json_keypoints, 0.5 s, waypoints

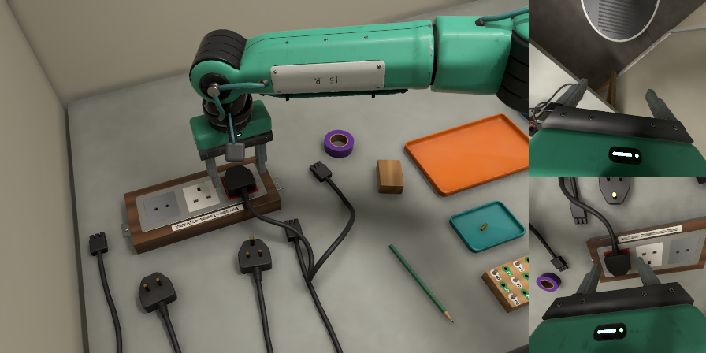R 755 -328 75, 0 0 -100, 62 79 0, 67. L 345 42 203, 0 0 -100, 0 100 0, 110. Camera 446 24 623, 37 -51 -77, -84 -54 -5
{"right": {"points": [755.7, -327.6, 194.7, 728.6, -362.4, 74.9, 782.3, -293.8, 74.6]}, "left": {"points": [345.4, 41.6, 323.3, 345.0, 106.8, 203.4, 345.1, -23.2, 203.2]}}

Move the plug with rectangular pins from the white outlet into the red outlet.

{"right": {"points": [755.5, -327.3, 259.9, 724.9, -366.3, 140.1, 785.3, -289.0, 139.7]}, "left": {"points": [344.8, 41.8, 323.4, 344.4, 107.0, 203.6, 344.5, -23.0, 203.3]}}
